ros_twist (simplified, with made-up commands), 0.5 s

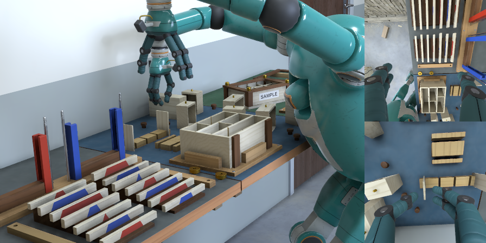R 527 -290 127, 0 1 -100, 72 70 1, 28, tips 0 -23 145, 12 22 146, -12 22 146. L 583 247 328, 0 0 -100, 63 -77 -1, 126, tips 0 75 145, 12 -74 147, -12 -74 147. Base. Camera 753 1672 598, -14 -95 -27, -99 16 -5

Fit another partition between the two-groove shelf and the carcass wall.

right_twist: {linear: {x: 0.005, y: -0.009, z: -0.006}, angular: {x: 0.00, y: 0.00, z: 0.00}}
right_gripper: {position: 0.028}
right_thumb: {thumb_x: 0.000, thumb_y: 0.000, thumb_z: 0.000}
right_index: {index_x: 0.000, index_y: 0.000, index_z: 0.000}
right_middle: {middle_x: 0.000, middle_y: 0.000, middle_z: 0.000}
left_twist: {linear: {x: 0.000, y: 0.000, z: 0.000}, angular: {x: 0.00, y: 0.00, z: 0.00}}
left_gripper: {position: 0.126}
left_thumb: {thumb_x: 0.000, thumb_y: 0.000, thumb_z: 0.000}
left_index: {index_x: 0.000, index_y: 0.000, index_z: 0.000}
left_middle: {middle_x: 0.000, middle_y: 0.000, middle_z: 0.000}
cmd_vel: {linear: {x: 0.000, y: 0.000}, angular: {z: 0.000}}
